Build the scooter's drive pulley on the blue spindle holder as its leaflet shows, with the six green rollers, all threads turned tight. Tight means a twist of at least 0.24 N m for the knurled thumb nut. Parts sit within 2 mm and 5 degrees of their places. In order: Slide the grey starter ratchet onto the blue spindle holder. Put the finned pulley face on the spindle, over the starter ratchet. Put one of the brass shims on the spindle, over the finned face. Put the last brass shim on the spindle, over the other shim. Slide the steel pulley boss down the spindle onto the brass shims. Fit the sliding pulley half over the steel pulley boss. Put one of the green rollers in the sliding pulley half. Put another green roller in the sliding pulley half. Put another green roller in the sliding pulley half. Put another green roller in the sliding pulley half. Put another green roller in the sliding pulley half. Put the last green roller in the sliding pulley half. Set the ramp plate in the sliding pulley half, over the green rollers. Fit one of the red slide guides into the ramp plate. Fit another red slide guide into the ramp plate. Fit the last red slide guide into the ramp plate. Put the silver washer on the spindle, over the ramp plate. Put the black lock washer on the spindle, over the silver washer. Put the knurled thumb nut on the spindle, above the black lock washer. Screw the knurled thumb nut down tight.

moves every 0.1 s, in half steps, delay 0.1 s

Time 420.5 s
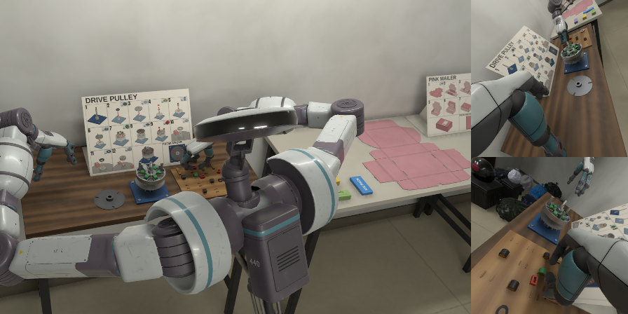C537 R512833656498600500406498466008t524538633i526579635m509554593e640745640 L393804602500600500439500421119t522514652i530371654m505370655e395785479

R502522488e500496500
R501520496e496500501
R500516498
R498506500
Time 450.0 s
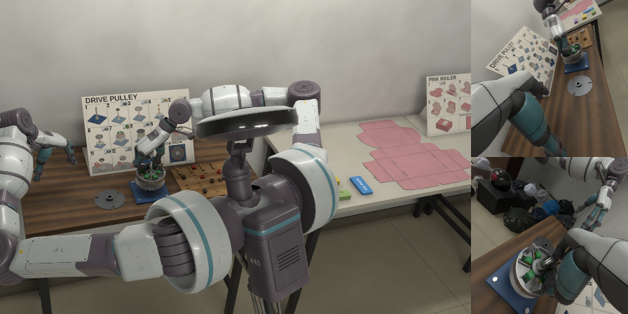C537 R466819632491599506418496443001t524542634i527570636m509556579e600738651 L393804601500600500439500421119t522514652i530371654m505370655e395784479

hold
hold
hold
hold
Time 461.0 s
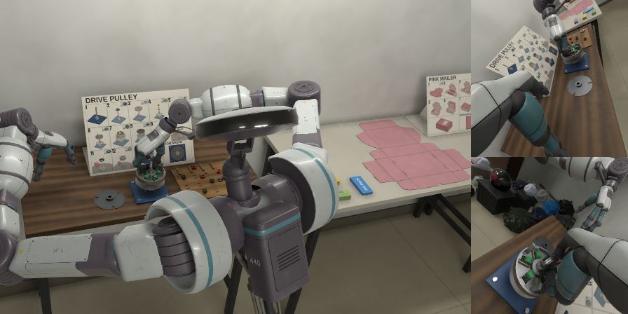C537 R466819632491599506418496443001t524542634i527570636m509556579e600738651 L393804601500600500439500421119t522514652i530371654m505370655e395784479

Li493500499m501562473
Li493500499m503566446
Lm503543450
hold
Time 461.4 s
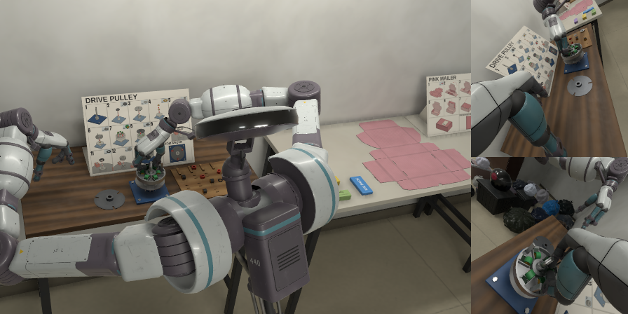C537 R466819632491599506418496443001t524542634i527570636m509556579e600738651 L393804601500600500439500420085t522514652i523375654m508443607e395784479

hold
Lm500501493
hold
hold
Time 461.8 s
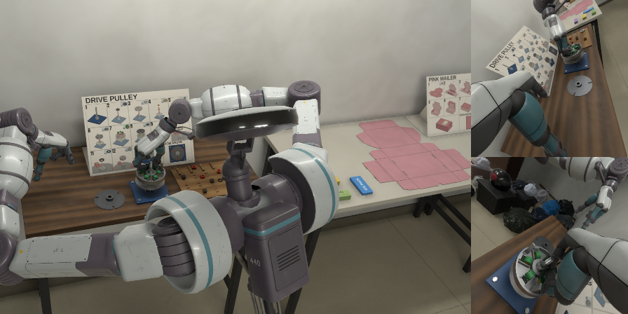C537 R466819632491599506418496443001t524542634i527570636m509556579e600738651 L393804601500600500439500421083t522514652i522375654m508446596e395784479

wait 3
Rt500503499i500497499 Lt499491501i499504500
Rt500501500i500499500 Lt499488501i499507500
Rt500499500i500501500 Lt499486501i499509500
Lt500488501i500507499
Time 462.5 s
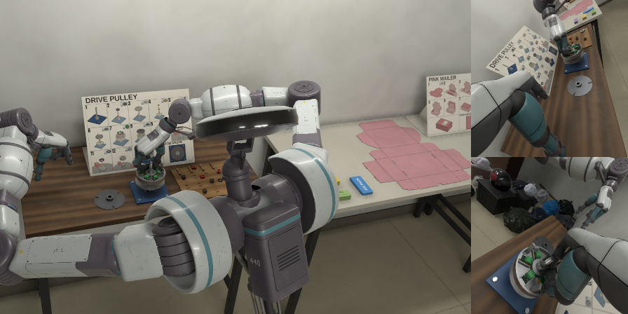C537 R466819632491599506418496443001t524542634i527570636m509556579e600738651 L393804601500600500439500421070t521504653i521382656m508446594e395784479

Rt500498500i500502500 Lt500489500i500507499
Rt500497500i499506500m500499505 Lt500489500i500509500
Rt500496500i499507500m500499508 Lt501490496i500510496
Rt500496500 Lt502489489i501511491
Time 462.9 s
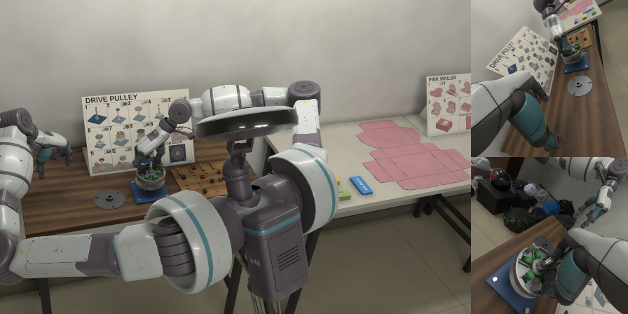C537 R466819632491599506418496443003t524540634i527573636m509555580e600738651 L393804601500600500439500421054t521492653i521391655m508446594e395784479

Lt502489484i502510486
Rt500497500m500500501 Lt502492485i503509484
Ri500501500 Lt501494490i502509489
Lt501493495i501503494
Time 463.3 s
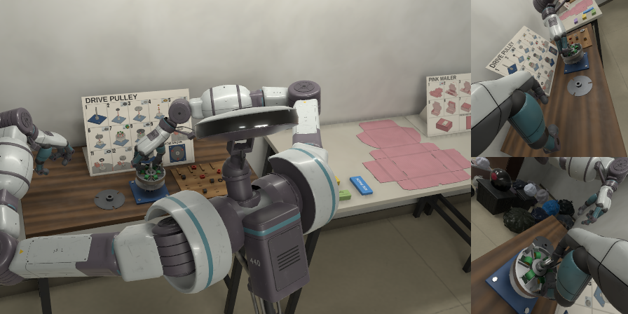C537 R466819632491599506418496443009t524537633i526578635m509555587e600738651 L393804601500600500439500421031t524478637i524407638m508446594e395784479

Lt500495498i500503499
Lt500498499i501503500
hold
Lt500499500i500502500
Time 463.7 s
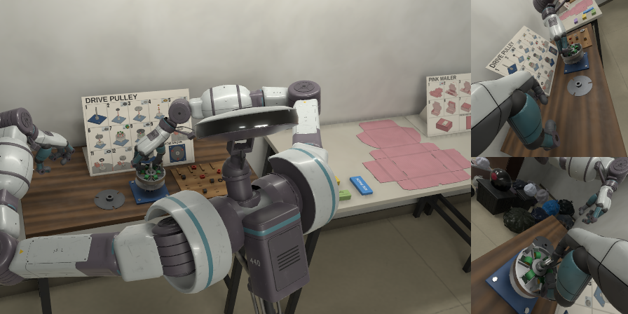C537 R466819632491599506418496443010t524536633i526578635m509555587e600738651 L393804601500600500439500421023t524472633i525412635m508446594e395784479

Rt500500501 Lm500500499
Lt500496499i500503499m500500497
R500498500 L500498500t500498500i500501500m501500500
R500492500 L500492500t500499500i500502500m501500500
R500482500 L504488501500502500500i500499500m500500501
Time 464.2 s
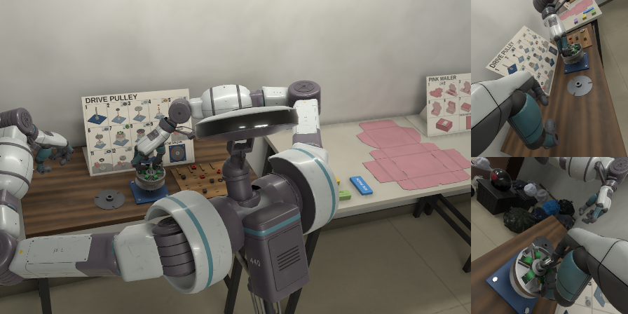C537 R467818632491599506418496443010t524536634i526578635m509555587e600738651 L393804601500600500439500421019t524470633i525415635m509446592e395784479

R500472500t500501500m500500502 L509488504500504500500i500499500
R500464500500502500500t500502500i500499500m500500504e506478499 L519496506500506500500
R502464500m500500505e504476499 L527508509500508500500
R513464506500506498500t500502500 L535522510500510500500
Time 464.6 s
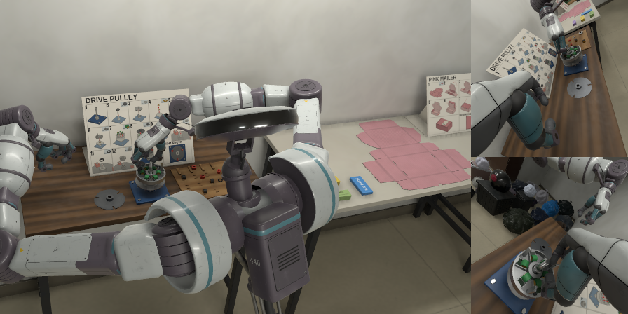C537 R467813632491599506417496444009t524537634i526578635m509555589e601735650 L396802602500600500437500422020t524470633i525414635m508446593e395784481

R534464514498510498500 L542530514500512500500
R560468527498518498500m500500501 L552538518500516500500
R586478538498524498500e597490483 L561542521500518498500
R607488546496528497500e617488475 L563544522500518498500
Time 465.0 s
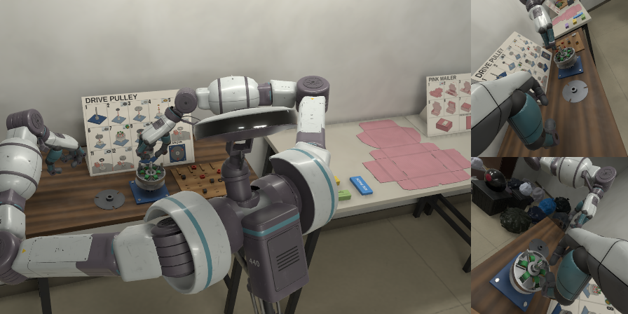C537 R475806636493600507413497451007t524539634i526577635m509555592e614732648 L404809605500600500430500429020t524470633i525414635m508446593e397789484

R617492550496530497500 L563548520500518498500
R619494550496532497500 L561548520502518500500
R621496551495532495500 L561548520502518498500
R620494553495532495500e617512450 L563546520500518498500
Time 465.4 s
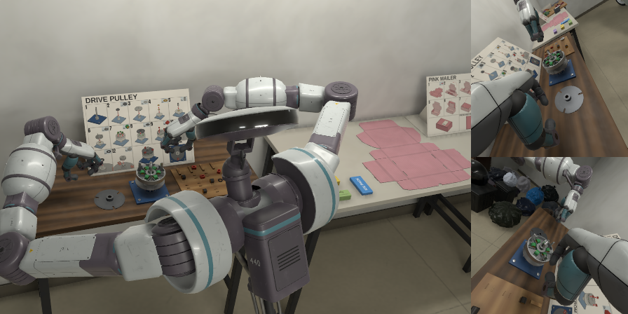C537 R495804644495600506405497468007t524539634i526577635m509554592e633732642 L416817608500600501422501437020t524470633i525414635m508446593e400793488

R620494553496530497500e610512443 L561548520500520498500
R618494552496532497500 L558544519500518500500
R620494553494532497500 L550540517500516500500
R617494550495530495500 L542536514500512500500
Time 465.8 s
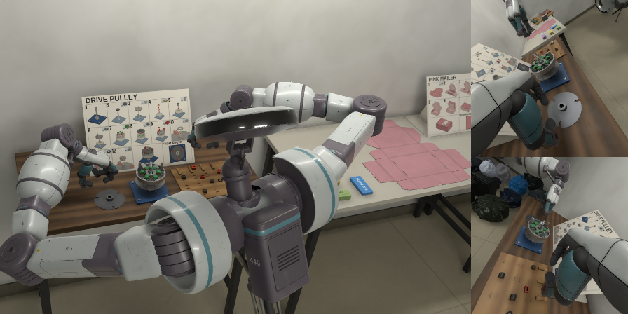C537 R523803655498600503400498493007t524539634i526577635m509554592e660737627 L429827612501600501414502449020t524470633i525414635m508446593e405799494

R607496548496528497500 L529532509500508498500
R584500538498522498500 L515526505500506498500
R556508525498516498500 L506522501
R530510514498508498500 L500516500
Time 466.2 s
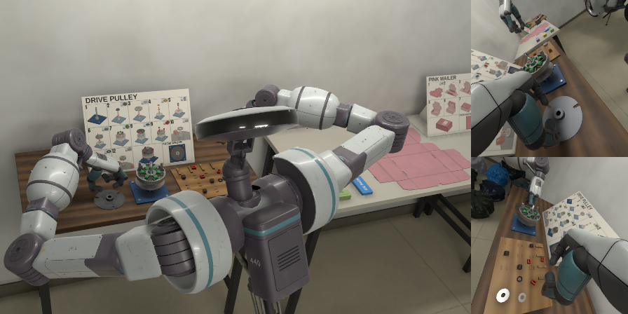C537 R542803662499600501400499510007t524539634i526577635m509554592e672741617 L435833614502600501412502453020t524470633i525414635m508446593e407802496

hold
R502502502
hold
R500500500
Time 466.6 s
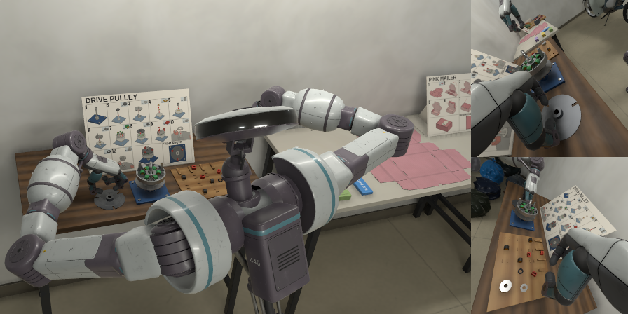C537 R546804664500600500401500513007t524539634i526577635m509554592e674741615 L435835614502600501411502454020t524470633i525414635m508446593e408802496

hold
L502502498
L505504497
L505506495
L505506493
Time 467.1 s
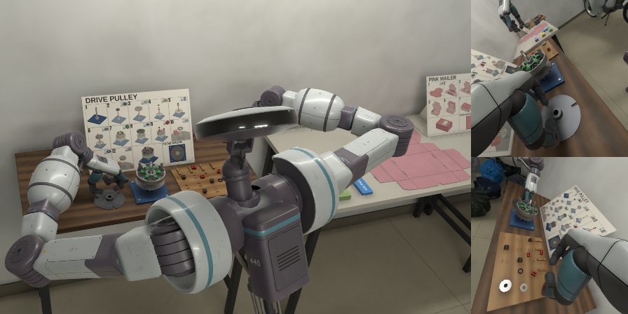C537 R546804664500600500401500513007t524539634i526577635m509554592e674741615 L435835614502600501411502454020t524470633i525414635m508446593e408803496

L505508493
L505508493
L505508495
L505508495
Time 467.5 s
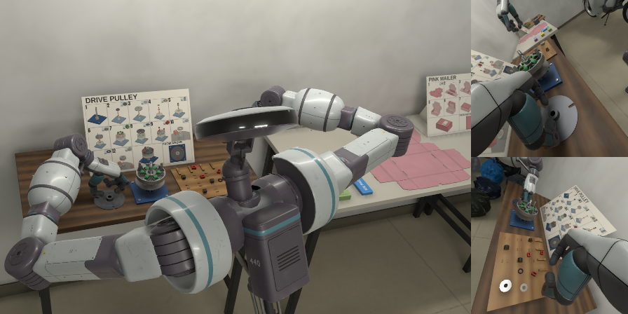C537 R546804664500600500401500513007t524539634i526577635m509554592e674741615 L436836612502600501411502454020t524470633i525414635m508446593e408804494

L505510497
L502512498
L502512500e497500495
L500512500
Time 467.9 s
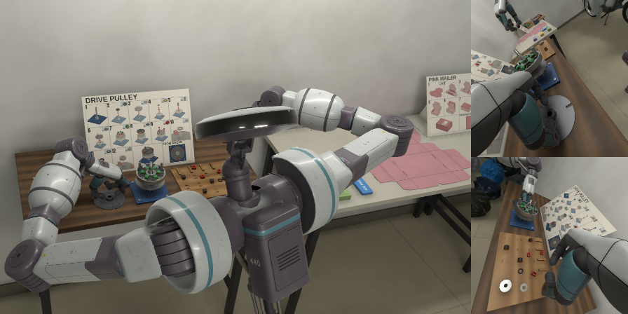C537 R546804664500600500401500513007t524539634i526577635m509554592e674741615 L437838611502600501411502454020t524470633i525414635m508446593e408805493

L500510500
L500510500
L500510500
L500510500
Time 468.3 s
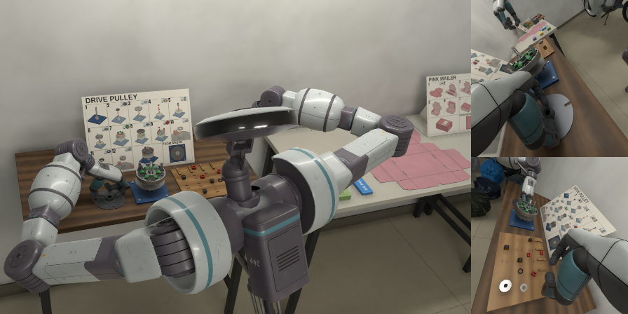C537 R546804664500600500401500513007t524539634i526577635m509554592e674742615 L437841611502600501411502454020t524470633i525414635m508446593e408805493

L500506500
L500500500
hold
hold
hold
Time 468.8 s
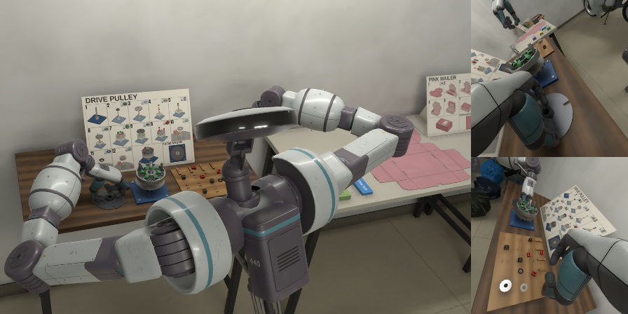C537 R546804664500600500401500513007t524539634i526577635m509554592e674742615 L437841612502600501411502454020t524470633i525414635m508446593e408805493

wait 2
Lt500498500i500502500
Lt500495500i500505500
hold
Li501504500
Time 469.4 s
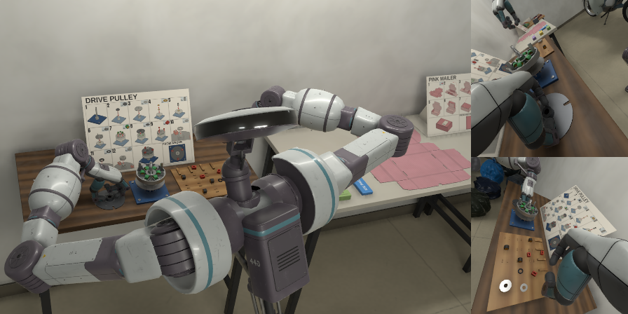C537 R546804664500600500401500513007t524539634i526577635m509554592e674742615 L437841611502600501411502454016t524467633i526417635m508446593e408805493

Li501504500
Lt500499500i501504500
Lt500498500i500504500
Lt500501500i500501500
Lt501494497i501506497m500500498
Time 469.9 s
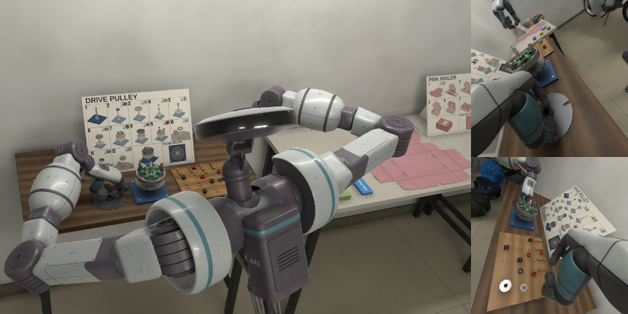C537 R546804664500600500401500513007t524539634i526577635m509554592e674742615 L437841611502600501411502454011t524465633i526421635m508446593e408805493

Lt501488494i502512494m500501496
L500498500t502484493i503515492
L500488500i502514494m500500496
L500474500t502484494i503515493m500500496
L500456500i502516493m501500496
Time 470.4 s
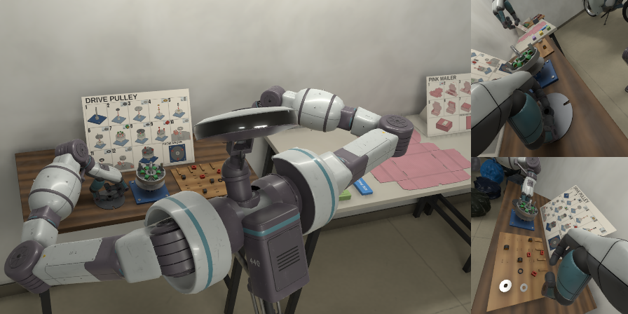C537 R546804664500600500401500513007t524539634i526577635m509554592e674742615 L437841611502600501411502454008t525463632i527422634m508447588e408805493

L500438500500502500500m501500496
L502422502500504500500i503516492m500500496
L505414505500506500500
L510416510500508500500m500500497
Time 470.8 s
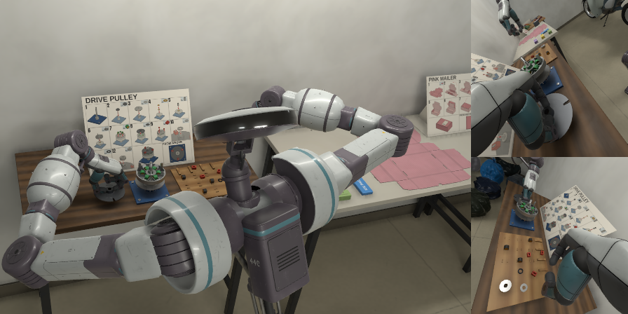C537 R546804664500600500401500513007t524539634i526577635m509554592e674742615 L437830612502600501411502455008t525463633i526423635m509446583e406801494

L514422515500508500500
L520428524498508500500m500499498
L527434531498508500500e500464553
L534446539500510500500
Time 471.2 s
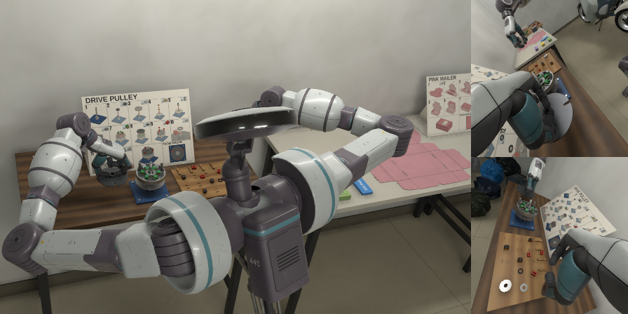C537 R546804664500600500401500513007t524539634i526577635m509554592e674742615 L440814614502600501409502460008t525463633i527423635m509446580e405795502

L537456541500510500500m500498499
L542468546500512500500
L547474553500512500500
L552482560500512500500
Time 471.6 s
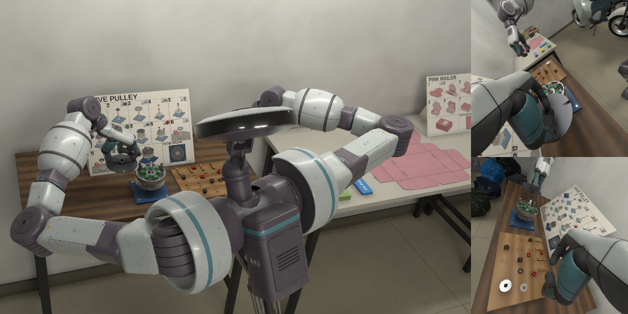C537 R546804664500600500401500513007t524539634i526577635m509554592e674742615 L447805622502600501406502467009t525463633i527423635m509444579e408790514

L557488564500514500500
L564488571500516500500
L566490573500516500500e546474584
L559494566500514500500e542474571
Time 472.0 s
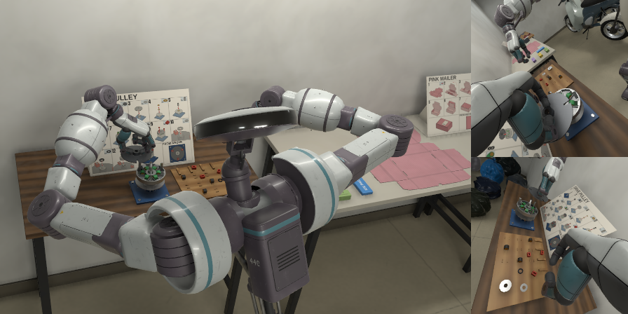C537 R546804664500600500401500513007t524539634i526577635m509554592e674742615 L459802635503600500403503476009t525463633i527423635m509444579e416786529

L542502548502510500500
L524512527502506500500
L508516510
L500512500
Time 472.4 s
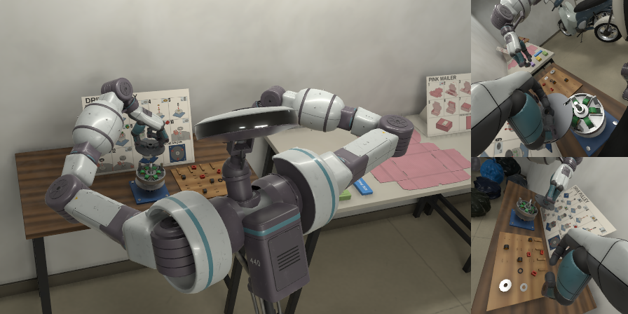C537 R546804664500600500401500513007t524539634i526577635m509554592e674742615 L469803645503600500401503484009t525463633i527423635m509444579e423783541

hold
hold
hold
hold
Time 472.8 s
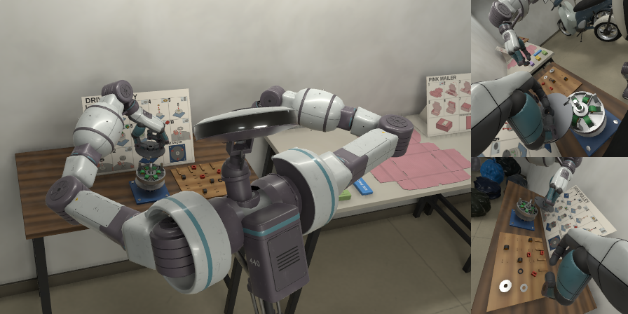C537 R546804664500600500401500513007t524539634i526577635m509554592e674742615 L469804645503600500401503484009t525463633i527423635m509444579e423784541

L502500488
L505500474502500498500
L508502457
L510502445503498496500
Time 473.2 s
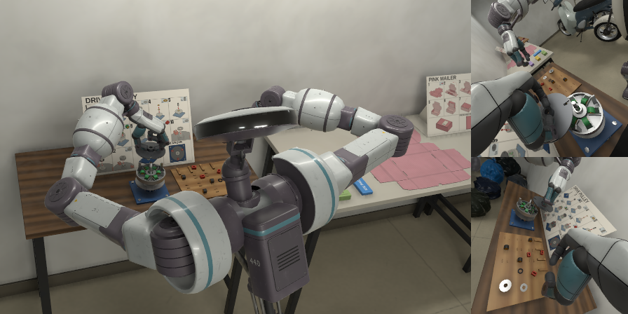C537 R546804664500600500401500513007t524539634i526577635m509554592e674742615 L469805643503600501401503484009t525463633i527423635m509444579e422785539

L513504443503498496500
L509502449503498496500
L507502463
L505502474
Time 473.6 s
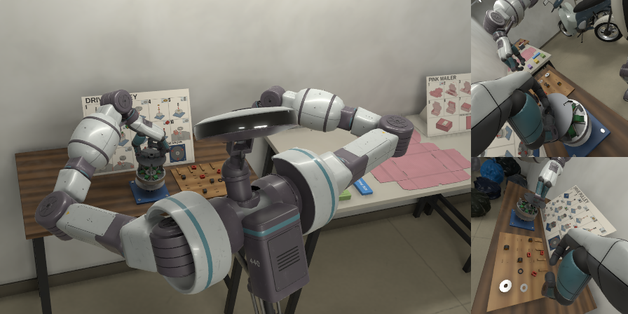C537 R546804664500600500401500513007t524539634i526577635m509554592e674742615 L471805633505600504402505483009t525463633i527423635m509444579e418791529

L502506488
L501510496
L500518500
L502522500
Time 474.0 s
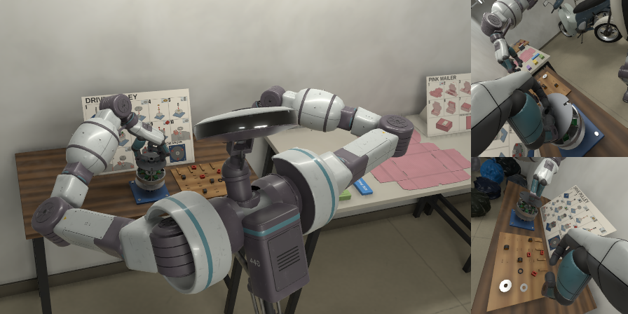C537 R546804664500600500401500513007t524539634i526577635m509554592e674742615 L471807629505600503402506482009t525463633i527423635m509444579e417793526

L500522500
L500518500
L500518500
L500518498
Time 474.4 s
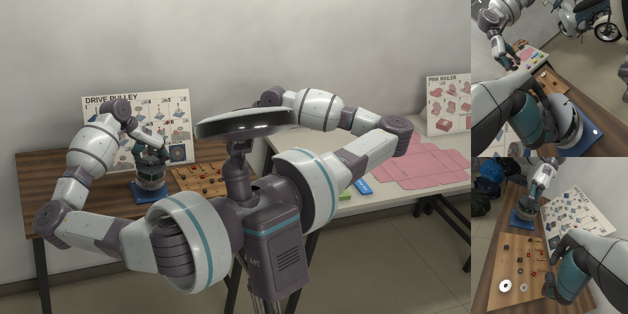C537 R546804664500600500401500513007t524539634i526577635m509554592e674742615 L471811629505600503402506482009t525463633i527423635m509444579e418795525

L500518500e498504491
L500516500
hold
hold
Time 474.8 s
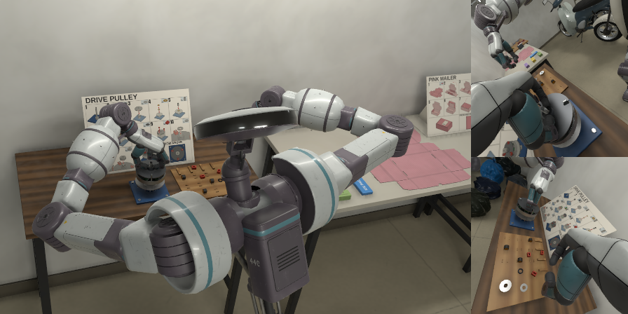C537 R546804664500600500401500513007t524539634i526577635m509554592e674742615 L471815629505600503402506482009t525463633i527423635m509444579e418797524

Lt502485495i502516491
hold
hold
hold
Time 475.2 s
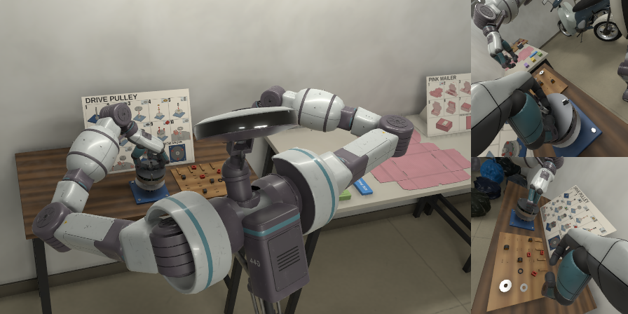C537 R546804664500600500401500513007t524539634i526577635m509554592e674742615 L472815629505600503402506482009t525463633i526423635m509444579e418797524

hold
L500500500500494500500
L500500500502488500500
L500500500502484500500
L500500500500482498500
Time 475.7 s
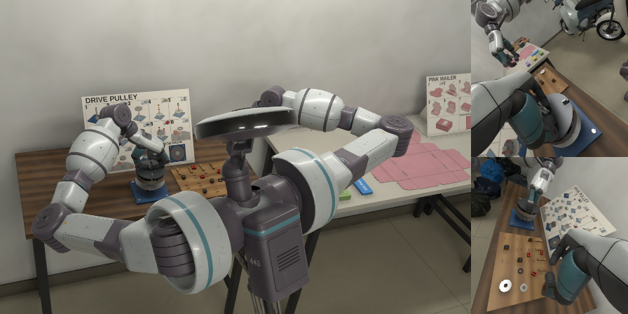C537 R546804664500600500401500513007t524539634i526577635m509554592e674742615 L471815629505600504402505479009t525463633i526423635m509444579e417797523

L500500500500482498500
L500500500500482500500
L500500500500484500500
L500500500500486500500
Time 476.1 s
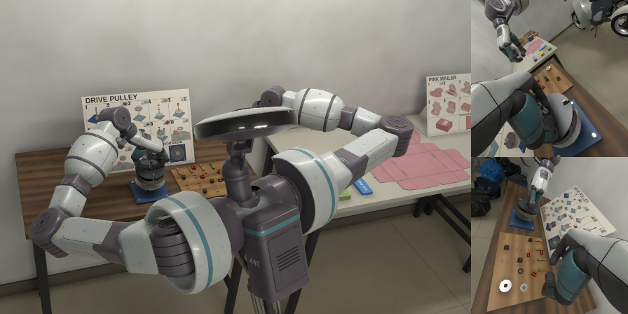C537 R546804664500600500401500513007t524539634i526577635m509554592e674742615 L471815629505600505406506467009t524463633i526423635m509444579e416799520

hold
hold
hold
L500500498500504500500
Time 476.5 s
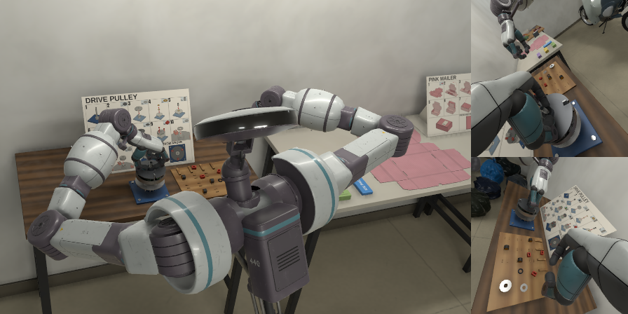C537 R546804664500600500401500513007t524539634i526577635m509554592e674742615 L471815629505600505408506461009t524463633i526423635m509444579e416799519

L500500498500508500500
L500500500500512500500
L500500500500512500500
L500500500500512500500
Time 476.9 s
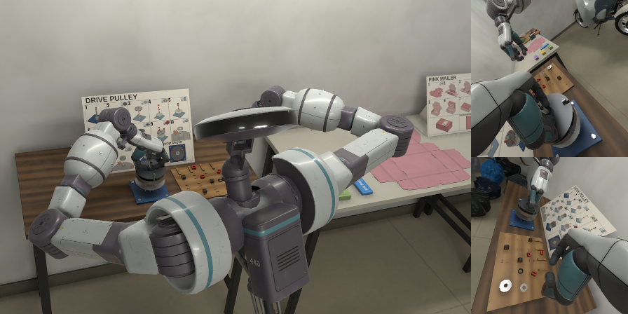C537 R546804664500600500401500513007t524539634i526577635m509554592e674742615 L471815629505600505406506468009t525463633i526423635m509444579e416799520

L500500500500510500500
L500500500500502500500
L500500500500494500500
L500500498500488500500
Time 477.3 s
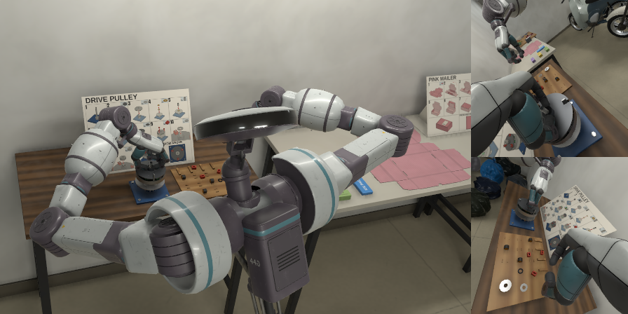C537 R546804664500600500401500513007t524539634i526577635m509554592e674742615 L471815629505600504405506470009t525463633i526423635m509444579e417798521

L500500498500488500500
L500500500500488500500
L500500500500488500500
hold
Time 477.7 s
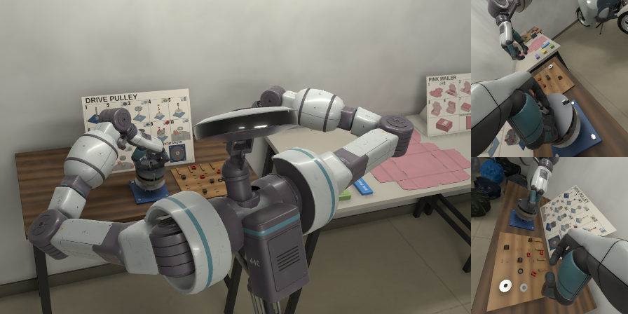C537 R546804664500600500401500513007t524539634i526577635m509554592e674742615 L471815629504600505408506462009t524463633i526423635m509444579e416799519

hold
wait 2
L500500500500504500500
L500500500500510500500
L500500500500514500500
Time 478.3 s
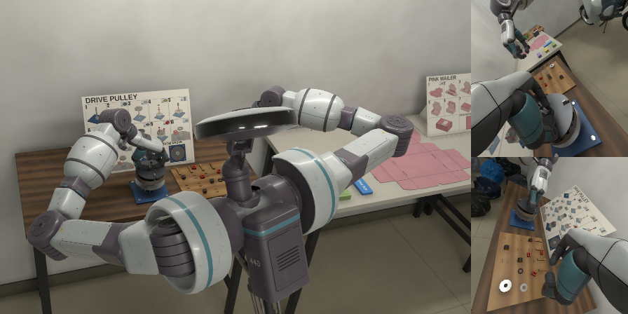C537 R546804664500600500401500513007t524539634i526577635m509554592e674742615 L471815629504600505408506461009t524463633i526423635m509444579e416799519

L500500500500514500500
L500500500500514500500
L500500500500512500500
L500500500500504500500
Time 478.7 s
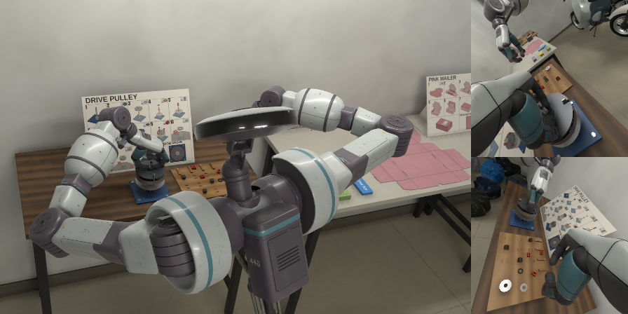C537 R546804664500600500401500513007t524539634i526577635m509554592e674742615 L471815629505600504404506472009t525463633i526423635m509444579e417798521

L500500500500496500500
L500500500500490500500
L500500500500488500500e492500486
L500500500500488500500
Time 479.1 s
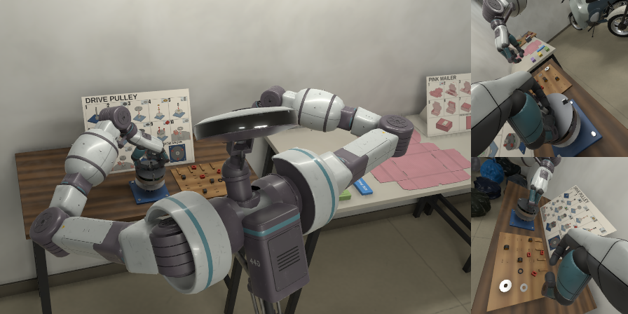C537 R546804664500600500401500513007t524539634i526577635m509554592e674742615 L471815629505600504405506470009t525463633i526423635m509444579e417799521

L500500500500490500500
hold
L500500498500496500500
hold
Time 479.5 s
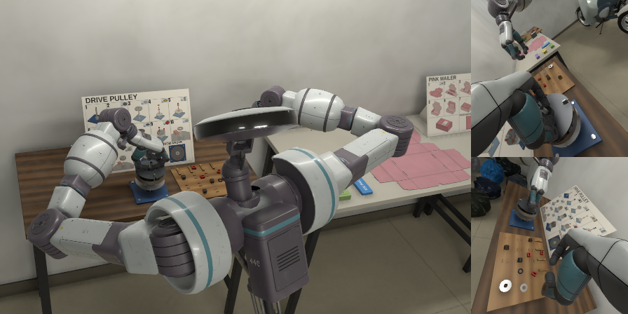C537 R546804664500600500401500513007t524539634i526577635m509554592e674742615 L471815629504600505407506463009t525463633i526423635m509444579e415799519

hold
L500500500
L500502500t501492498i502509496
Lt499500500i500501500
Lt500501500i500499500
Lt500501500
Li500499500
Lt500501500
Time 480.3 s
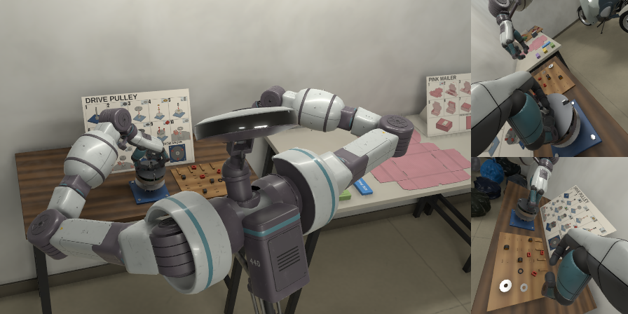C537 R546804664500600500401500513007t524539634i526577635m509554592e674742615 L471815629504600505407505463012t524464633i526421636m509444579e415799519

Lt500506502i499495500m500500501
Lt500507502i499494499m500501506
Lt500506501i499494499m500500507
Lt500504500i499496500m500500507
R498496500500502500500 L498494500t500503499i500500501m500500507
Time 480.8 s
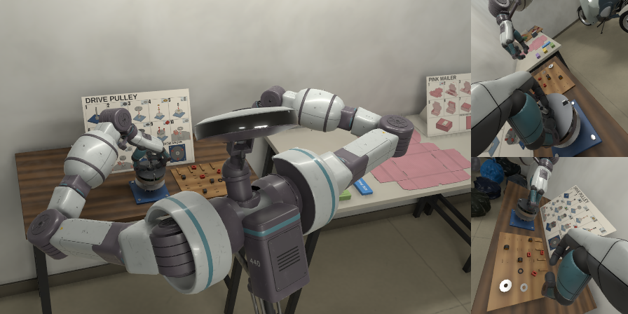C537 R546804664500600500401500513007t524539634i526577635m509554592e674742615 L471815629504600505407505463020t524470634i525414635m509444586e415799519

R496488499500506500500 L498478500t500500499m500501507
R489488496500514500500 L492460499t500498499i500502499m500501505
R479500490500524500500 L485450493500496500500t501493499i501505498m500501499
R470520486500536500500 L460454484500490500500t500500501i500501500m500500501
